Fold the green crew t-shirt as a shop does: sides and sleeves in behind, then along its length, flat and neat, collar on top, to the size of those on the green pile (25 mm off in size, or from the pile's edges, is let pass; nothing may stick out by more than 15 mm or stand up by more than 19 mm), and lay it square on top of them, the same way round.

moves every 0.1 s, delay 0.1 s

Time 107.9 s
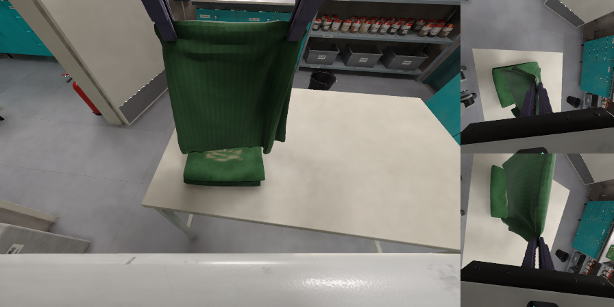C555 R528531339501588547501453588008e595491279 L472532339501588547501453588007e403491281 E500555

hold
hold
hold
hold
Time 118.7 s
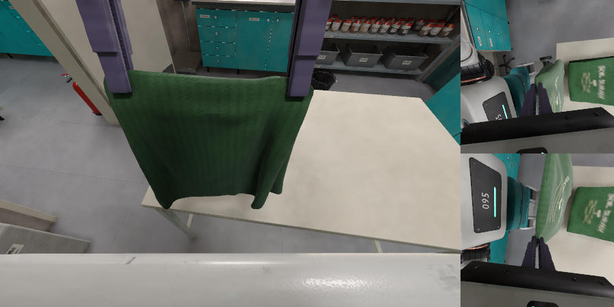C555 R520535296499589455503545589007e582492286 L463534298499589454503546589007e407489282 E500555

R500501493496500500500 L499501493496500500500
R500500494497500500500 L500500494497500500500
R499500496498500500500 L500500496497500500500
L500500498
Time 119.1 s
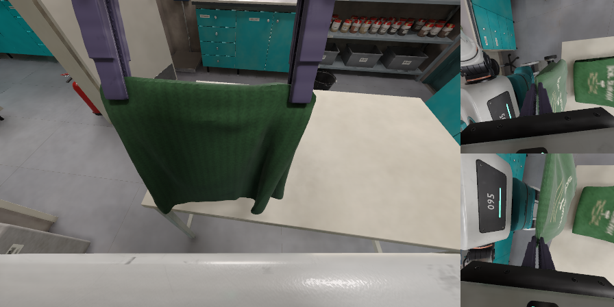C555 R520535294498587451503549587007e583493286 L463535295498587450503550587007e407490283 E500555

R500500500499500500500
hold
hold
hold
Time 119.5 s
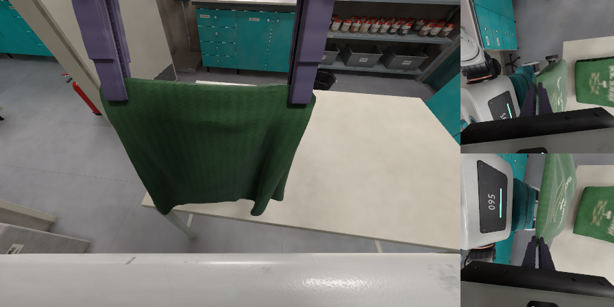C555 R520535294498587450503550587007e583493287 L463535295498586450503550586007e407490283 E500555

hold
hold
hold
hold
hold
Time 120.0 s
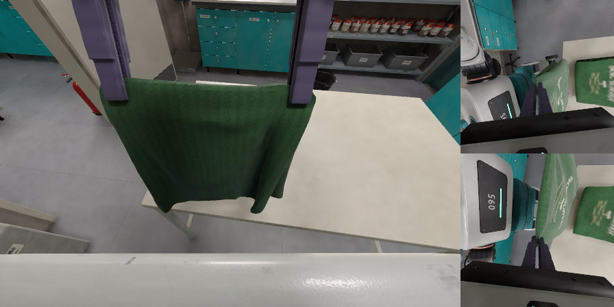C555 R520535294498587450503550587007e583493287 L463535295498586450503550586007e407490283 E500555

hold
hold
hold
hold
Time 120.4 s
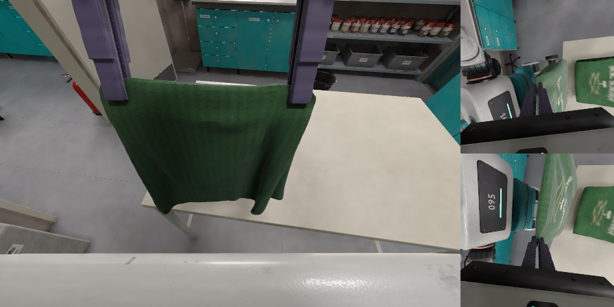C555 R520535294498587450503550587007e583493287 L463535295498586450503550586007e407490283 E500555

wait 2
B499500498
B499500494
B498500488
B497500481
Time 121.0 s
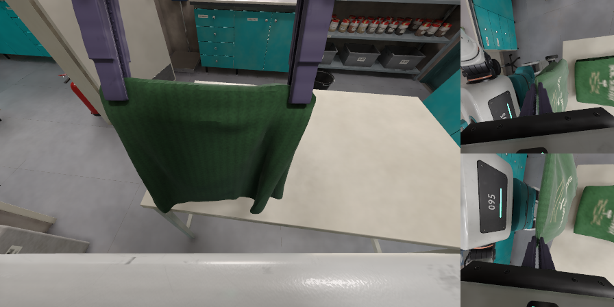C555 R520535294498587450503550587007e583493287 L463535295499586450503550586007e407490283 E500555

B496500475
R501500499 B495500469
L501500500 B494500463
B494500458
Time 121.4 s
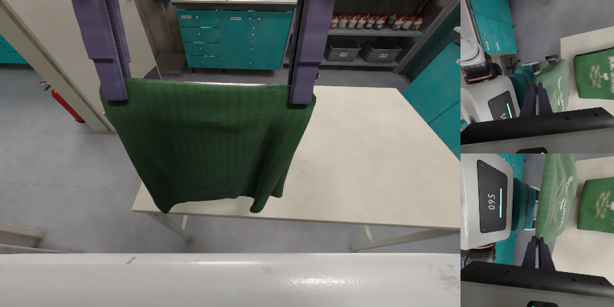C555 R520535293498587450503550587007e583493286 L463535295498586450503550586007e407490283 E500555

L501500500500501500500 B493501453
B492501448
B491500443
B491500438
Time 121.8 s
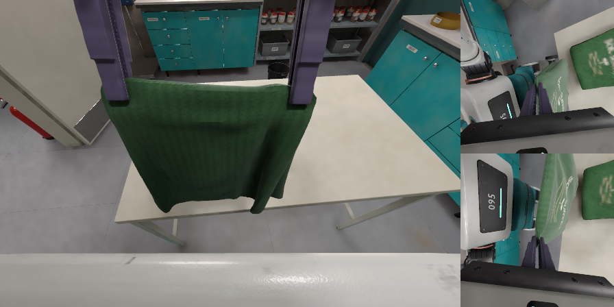C555 R520535293498587450503550587007e583493286 L464535295498586450504550586007e407490283 E500555

B490501434
B489501431
B489501428
R501499499 B489501425
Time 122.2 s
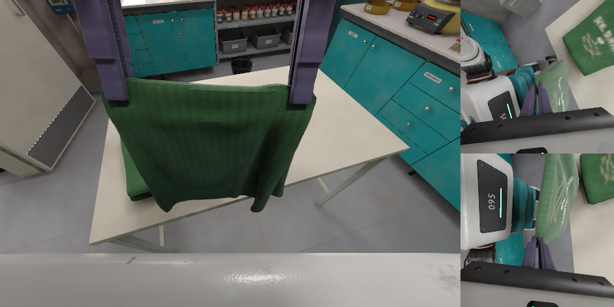C555 R520535293498587450503550587007e583493287 L464535295498586450504550586007e407490283 E500555

R501500500 B488501422
B488501420
B488501419
B487501418
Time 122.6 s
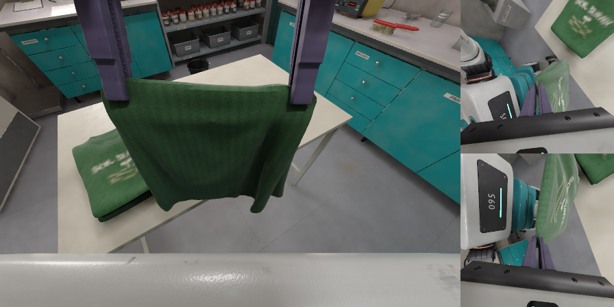C555 R521535293498587450503550587007e581493290 L464535295498586450504550586007e405490281 E500555

B487500418
B487501417
B488501418
B488501419
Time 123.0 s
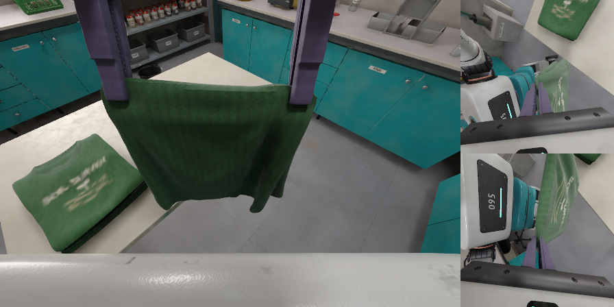C555 R521535293498587450503550587007e583493287 L464535295498586450504550586007e407490283 E500555

B488501420
B488501421
B488501424
B489501427
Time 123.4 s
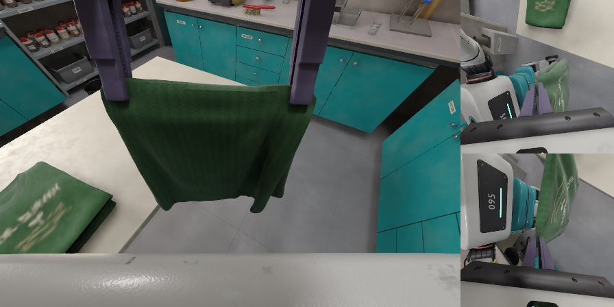C555 R521535293498587450503550587007e583493286 L464535295498586450504550586007e407490283 E500555

B489500430
B490500433
B490501437
B491501441
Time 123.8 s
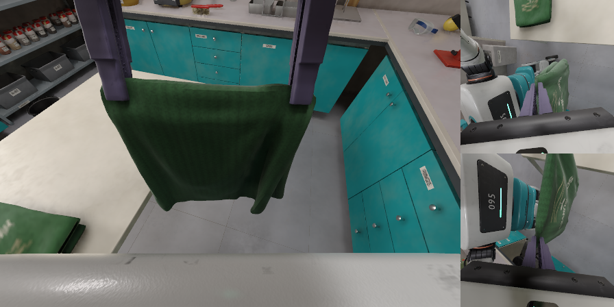C555 R521535293498587450503550587007e581493289 L464535295498586450504550586007e405490282 E500555

B492500446
B493500451
B493500456
B494500462
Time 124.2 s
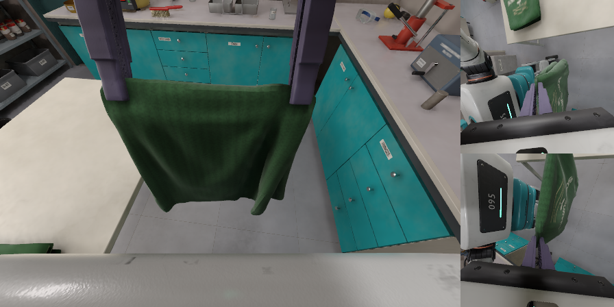C555 R521535293498587450503550587007e583493286 L464535295498586450504550586007e407490283 E500555

B495500467
B496500473
L499500500 B497500479
R499500500 B498500485
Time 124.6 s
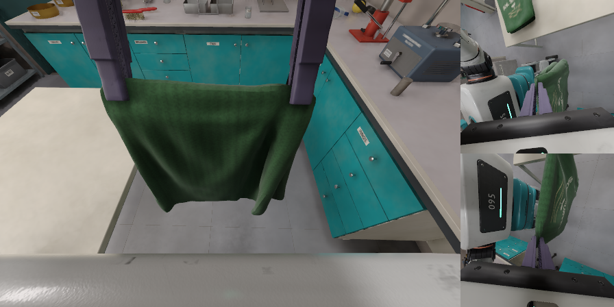C555 R521535293498587450503550587007e583493287 L463535295498586450504550586007e407490283 E500555

B498500492
B500500497
B506500500
B516500500
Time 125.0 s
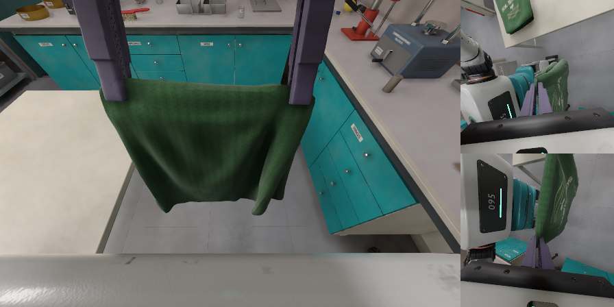C555 R520535293498587450503550587007e583493287 L463535295498587450504550586007e407490284 E500555

R500500502 B526500500
B534500500
B542500500
B549500500
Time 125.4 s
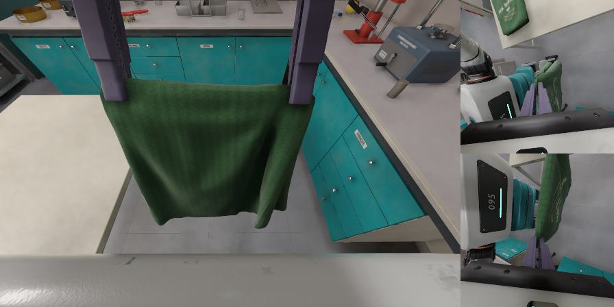C555 R520535293498587450503550587007e583493284 L463535295498587450504550586007e407490281 E500555

B556500500
B560500500
B564500500
B566500500
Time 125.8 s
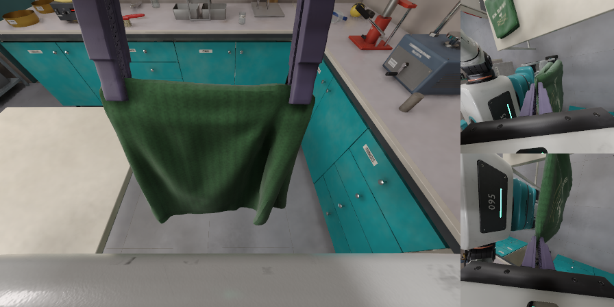C555 R520535293498587450503550587007e583493287 L463535295498586450504550586007e407490283 E500555

B566500500
B566500500
B564500500
B561500500
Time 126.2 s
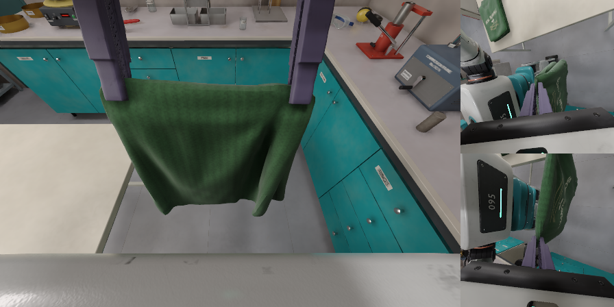C555 R520535293498587450503550587007e583493283 L463535295498586450504550586007e407490279 E500555

B556500500
B550500500
B543500500
B535500500
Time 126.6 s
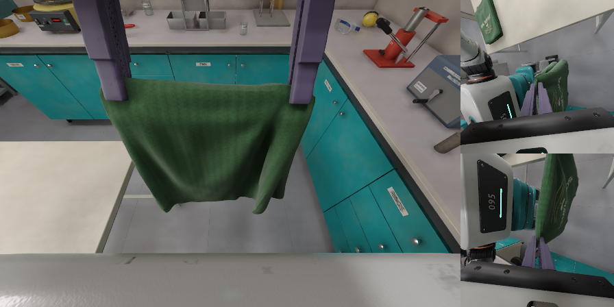C555 R520535293498587450503550586007e583493284 L463535295498586450504550586007e407490280 E500555

B527500500
B518500500
B509500500
B502500502
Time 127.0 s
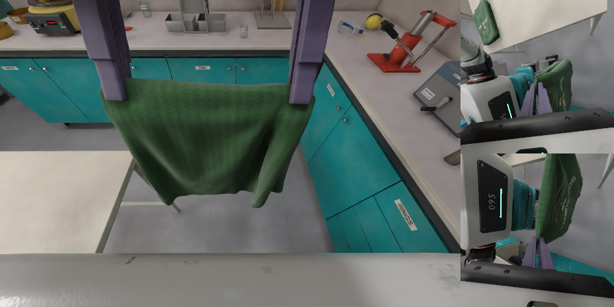C555 R520535293498586450503550586007e583493286 L463535295498586449504551586007e407490282 E500555

B500500507
B501500514
B502500521
R499500501 L499500501 B503500528
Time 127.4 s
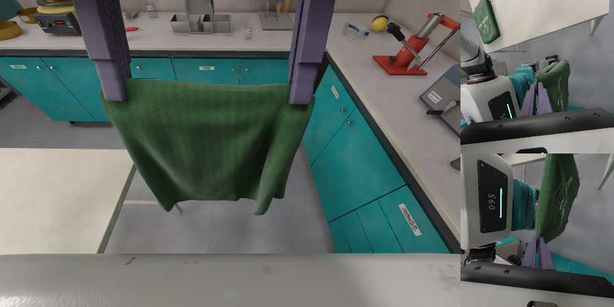C555 R520535293498587450503550587007e583493287 L463535295498586450504550586007e407490283 E500555

B503500534
B504500540
B505501546
L499500500 B505501551
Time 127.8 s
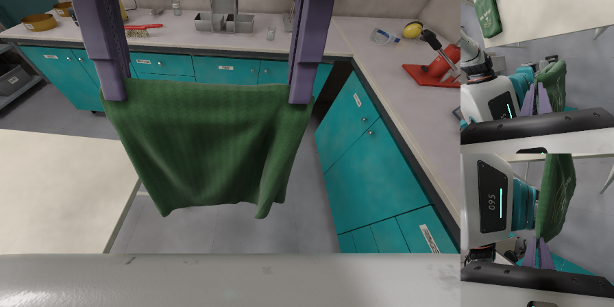C555 R520535293498587450503550587007e582493287 L463535295498586450504550586007e407490283 E500555

R499500501 B505500556
L500499499500499500500 B505500561
B506500566
L499500500 B506500569
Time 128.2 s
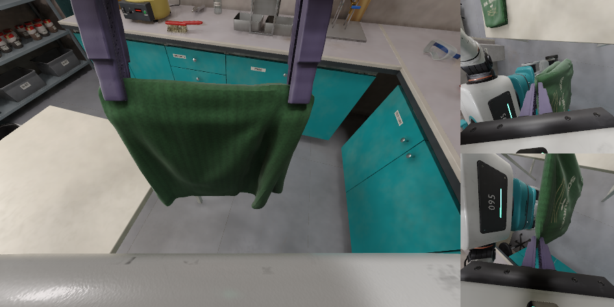C555 R520535294498587450503550587007e582493287 L463535295499586450503550586007e406490283 E500555

B507501572
B507501576
B507500578
B507500580
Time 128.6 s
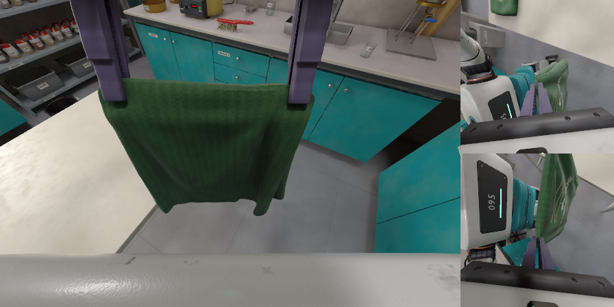C555 R520535294498587450503550586007e583493287 L463535295499586450503550586007e406490283 E500555

R500500499 B507501581
B507501582
B507501582
B508500582
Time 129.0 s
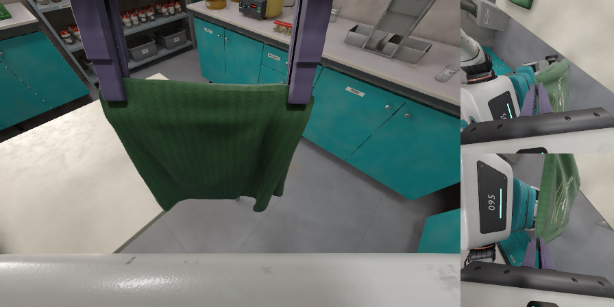C555 R520535293498587450503550586007e585493283 L463535295499586450503550586007e409490285 E500555

B508500581
B507500579
B507501577
B507501574
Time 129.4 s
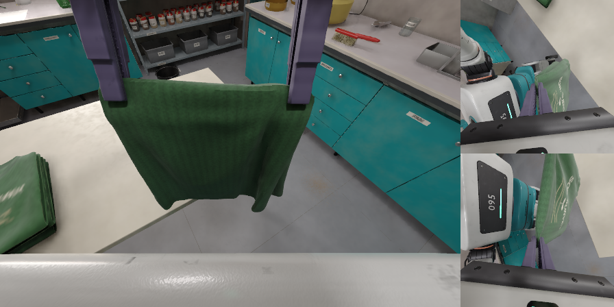C555 R520535293498587450503550586007e582493287 L463535295499586450503550586007e406490283 E500555

B506501571
B506500568
B506500564
B505500559
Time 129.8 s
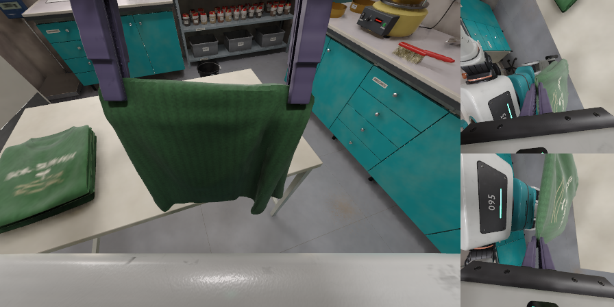C555 R520535293498587450503550586007e582493287 L463535295499586450503550586007e406490283 E500555

B505500555
B504500550
B504501544
B503501537
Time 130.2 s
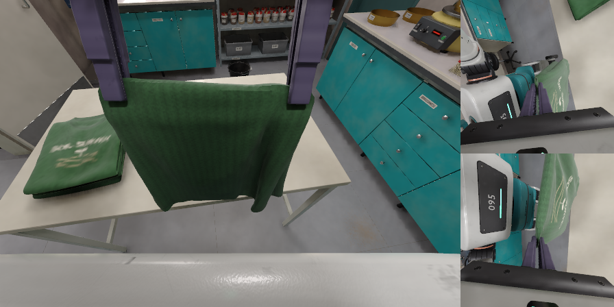C555 R520535293498587450503550587007e582493287 L463535295499586450503550586007e406490283 E500555

R501500500 B503500531
L501500500 B502499525
B502500519
B501500512
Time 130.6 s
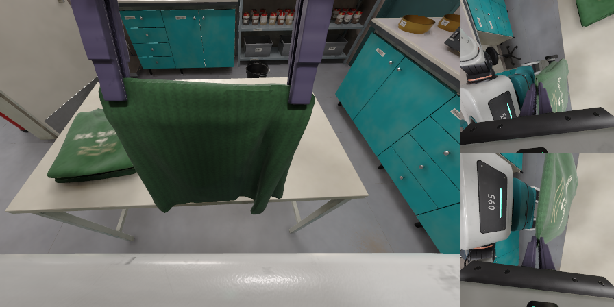C555 R520535293498587450503550587007e583493287 L463535295499586450503550586007e406490283 E500555

L500500500 B501500505
hold
hold
hold
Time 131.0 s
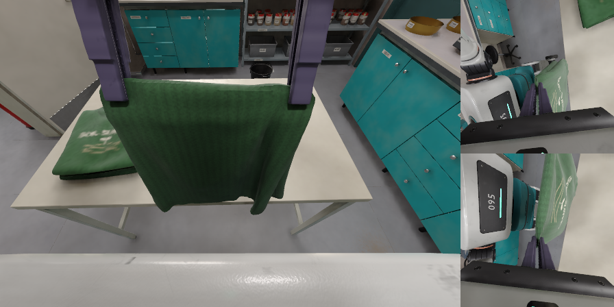C555 R520535293498587450503550587007e583493287 L463535295499586450503550586007e407490283 E500555

hold
hold
hold
hold
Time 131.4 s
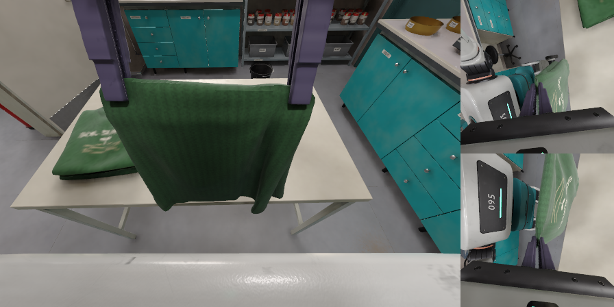C555 R520535293498587450503550587007e583493287 L463535295498586450503550586007e407490283 E500555

hold
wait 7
R501501497500499500500 L500502496501499500500
R501503493501498500500 L501505492
R501506490502498500500 L501507487502498500500
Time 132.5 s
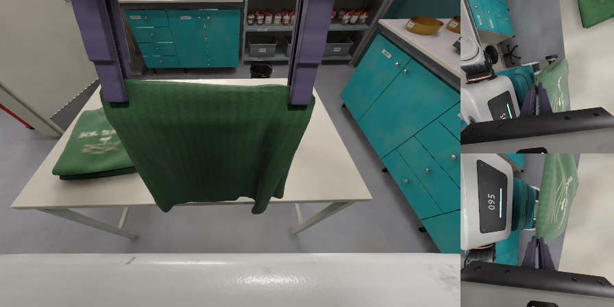C555 R520536292499587450503550587007e583493286 L463536294499587450502550587007e405490282 E500555

R502509488502498500500 L502508484502498500500
R502512486502498500500 L502511482502498500500
R502515487502498501500 L502515483502498500500
R501518492502499501500 L501519489502498500500
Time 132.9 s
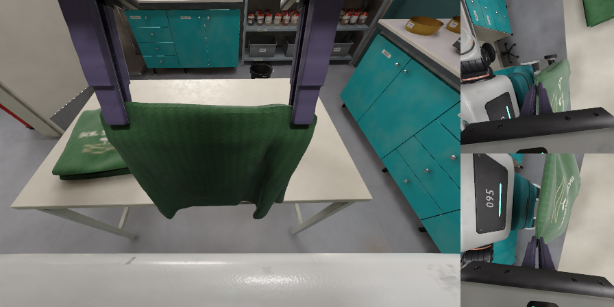C555 R521540287500588453500547588007e588494285 L464540287500588453500547588007e400491279 E500555

R500521496502499500500 L501522495502499500500e494503498
R500525499502500500500 L500525499502499500500
R500528500 L500528501
R501529501501500500500e504508503 L500529501501500500500
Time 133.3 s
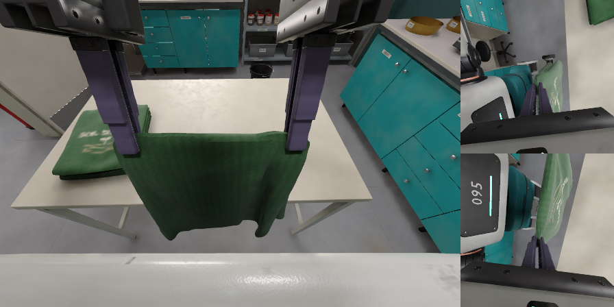C555 R521551285500590456499544590007e590498286 L464551285501590456499544590007e397494280 E500555

R500528502 L500528502
R500525503502500500500 L500524503502500500500
R500522507 L500521507
R500518515502500501500 L499518515502500500500
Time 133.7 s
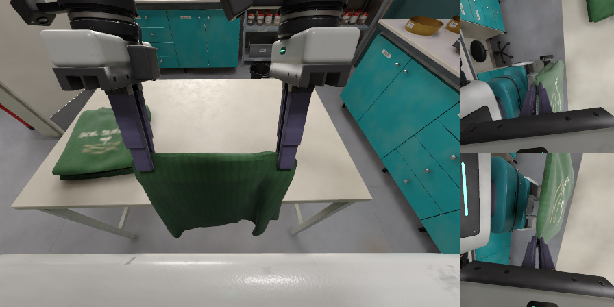C555 R521563286501591458499542591007e591501288 L464563286500591458499542591007e397498282 E500555

R499516523 L499517522e506505507
R500516524501500500500 L500516524502500500500
R500517523502500500500 L500517523
R499517521503499500500 L500517521502500500500
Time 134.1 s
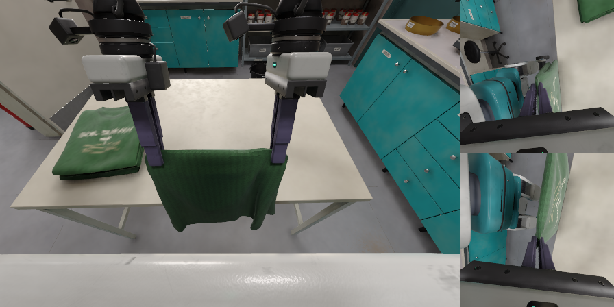C555 R521570296500591459499541591007e589506291 L464570295500591459499541591007e400501286 E500555

R499517520503499500500e493504505 L499517521503499500500
R500518520503500500500 L499518521504500500500
R499518521504500500500 L499518520504500500500
R500518521504500500500 L500518520503500500500
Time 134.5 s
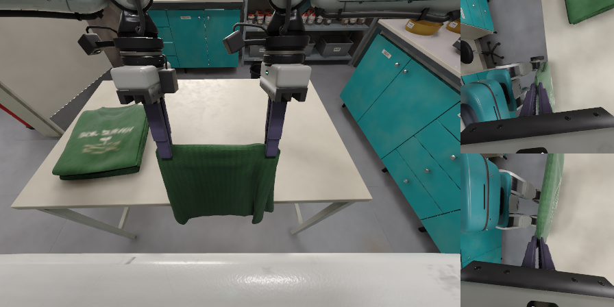C555 R521577304501593462499538593007e586508293 L464578303500593462499538593007e402504289 E500555

R499518520504500500500 L500518521503500500500
R499518520504500500500 L500518520504500500500
R500518520504500500500 L499518520504499500500
R500519520504500501500 L499518520504500500500
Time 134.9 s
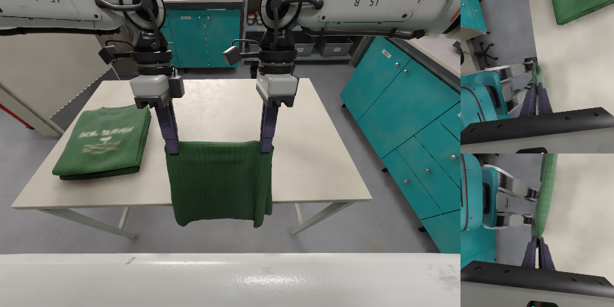C555 R521587314501595468499532595007e583513296 L464587313500594467499533594007e405509292 E500555

R499519520504500501500 L500518520504500500500e507505505
R500518520504500500500 L500519520504500500500
R500518520504500500500 L499518520505500500500
R499519520504500500500 L500518520505500500500
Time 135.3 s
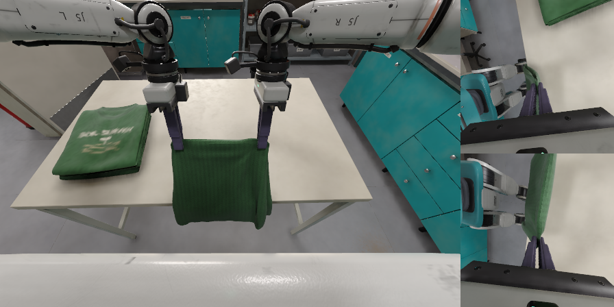C555 R521594322500596472499528596007e581516298 L464594321500596471499529596007e407511294 E500555

R499519520504500500500 L500519520504500500500
R500518520504500500500 L499519520503500500500
R500518520504500500500 L499518520504500500500
R499519520504500501500e490507504 L500518520504499500500
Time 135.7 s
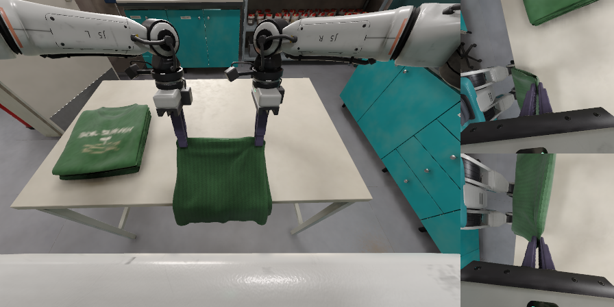C555 R521603332501597477499523597007e576522300 L464603331500597477499523597007e411517298 E500555

R499519520504500500500e490508503 L500519520504499500500
R499518520504500500500e491511503 L500519520504500500500
R500519519504500500500e491511503 L499519520504500500500
R500519520504500500500 L500518520504500500500
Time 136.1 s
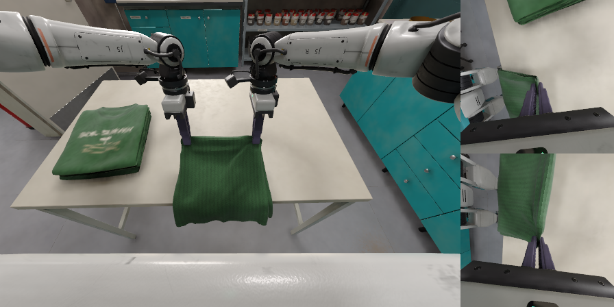C555 R521611340500598482499518598007e573526301 L464611339500598481499519598007e414521300 E500555

R500519520504500500500 L500519519504500500500
R499519520504500501500 L500519520504500500500
R499518519504500501500 L499518520504500500500
R500517518504500500500 L500517518504500500500
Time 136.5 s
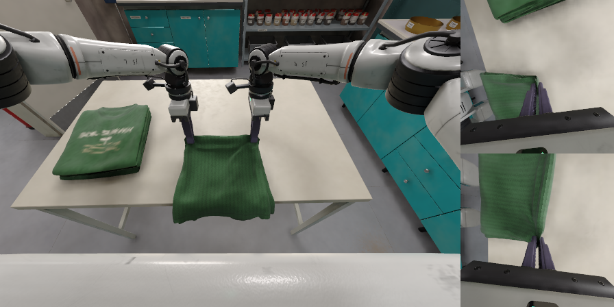C555 R521621349500599487499513599007e566533303 L464621349500599487499513599007e420529302 E500555

R499516517504500500500 L500516516504500500500
R499513514503500500500 L499514514504500500500
R500511511502500500500 L499511512
R500508509502500500500 L500508509502500500500
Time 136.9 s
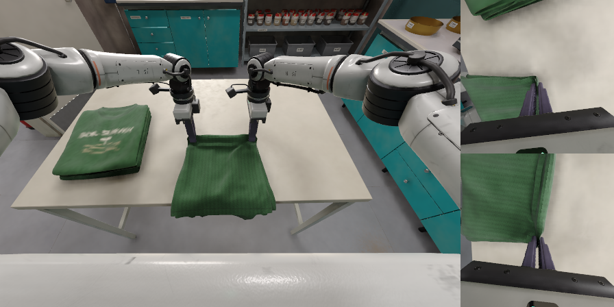C555 R521627356500600491499509600007e561539303 L463627355500600491499509600007e424534303 E500555

R500506506502500500500 L501505506
R500503504 L500502503502500501500
L500501501
R500500500501500500500
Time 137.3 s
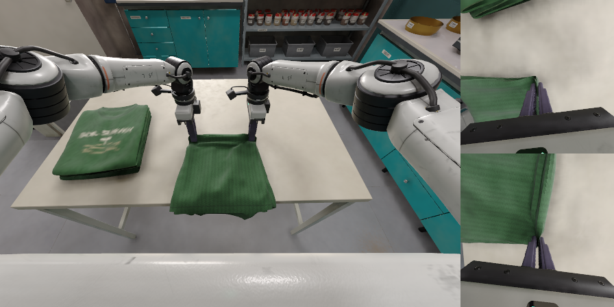C555 R521629358500600493499507600007e559540303 L464629357500600493499507600007e425535303 E500555

hold
hold
hold
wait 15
R500502502 L500502502500500499500
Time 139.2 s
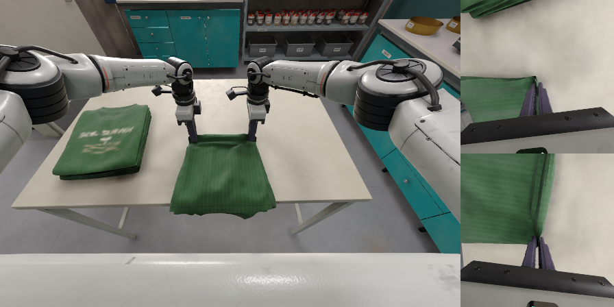C555 R521629358500600493499507600007e560540303 L464629358500600493499507600007e425535303 E500555

R500503505 L500504504
R499504505 L501504505
R500504505500500499523 L501504505500500500523
L500502504
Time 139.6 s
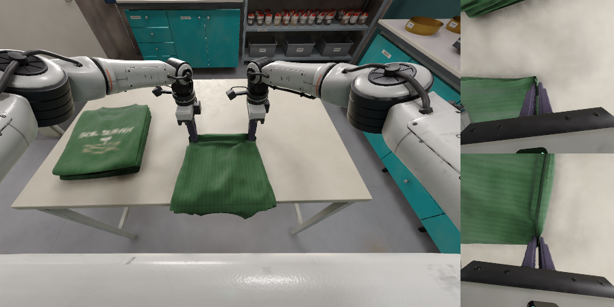C555 R521630360500600493499507600007e558541303 L464631359500600493499507600007e427537304 E500555

R500501501500500500500
L500501500500500500500
hold
hold
